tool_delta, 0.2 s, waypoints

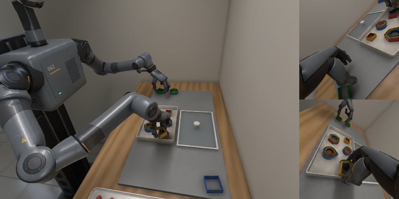R 0 529 584, 0 100 -1, 56 1 83, 51, tips 16 13 124, 27 81 125, 6 79 125, -13 42 57. L 25 528 958, 0 100 0, -90 0 44, 52, tips 17 -12 124, 27 -80 125, 6 -80 125, -13 -40 67. Base. Camera 606, -5 53 85, 100 9 0

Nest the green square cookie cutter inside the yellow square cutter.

R499518501500499499485t501511499i500495500m500493499r500499500 L457521502500500503501t500500500i500500500m500500500r500500500 B500500500
